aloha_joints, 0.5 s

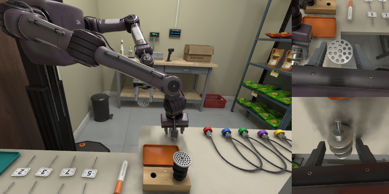R joints 78 17 -111 33 -47 33 25, 677 -165 807, 13 42 -90, -99 -3 -16, 60. L joints 100 12 -124 85 -9 17 -89, 522 -158 950, 5 -75 -66, -100 -7 0, 53. Torso joints 740. Camera 597 -714 1220, -11 91 -41, 99 14 5
[1.738, 0.207, -2.164, 1.489, -0.153, 0.292, -1.558, 0.48, 1.361, 0.299, -1.936, 0.572, -0.825, 0.581, 0.430, 0.55, 0.740]

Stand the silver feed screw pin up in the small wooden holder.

[1.738, 0.207, -2.164, 1.489, -0.153, 0.291, -1.558, 0.39, 1.350, 0.281, -1.944, 0.543, -0.816, 0.592, 0.429, 0.18, 0.740]
